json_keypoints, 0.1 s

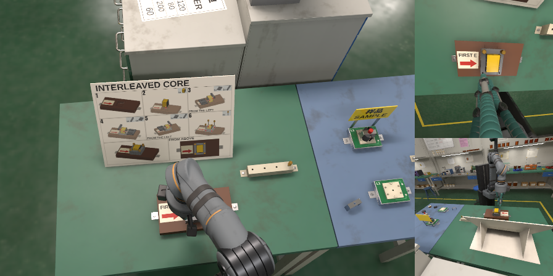R 417 -184 914, -1 -4 -100, 0 -100 4, 10. Base. Camera 211 92 2088, 23 -38 -89, -79 -61 5
{"arm": {"points": [418.3, -179.9, 1033.4, 417.3, -169.2, 913.0, 417.2, -199.2, 914.0]}, "base": [0.0, 0.0, 0.000]}

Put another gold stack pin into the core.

{"arm": {"points": [418.1, -179.9, 1028.5, 417.2, -174.0, 908.2, 417.1, -194.3, 908.9]}}
